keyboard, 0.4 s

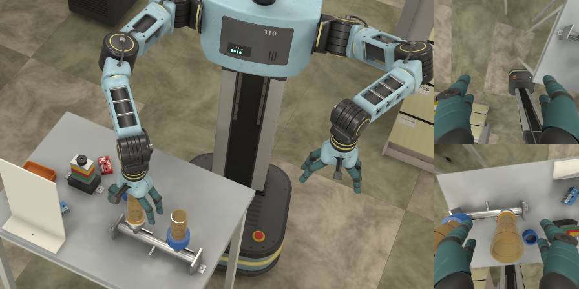R -104 1542 1025, 0 100 0, -86 0 52, 109, tips 18 -63 131, 19 63 131, -19 63 131, -19 -63 131. L 370 1395 1024, 0 100 0, -98 0 19, 112, tips 19 66 131, 19 -66 131, -19 -66 131, -19 66 131. Base. Camera 1720, 5 78 62, 100 -7 0

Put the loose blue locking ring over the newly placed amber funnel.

R> a1 r31 w8 k2 j1 x36 thumb 0 14 0 index 0 -13 0 middle 0 -12 0 ring 0 13 0
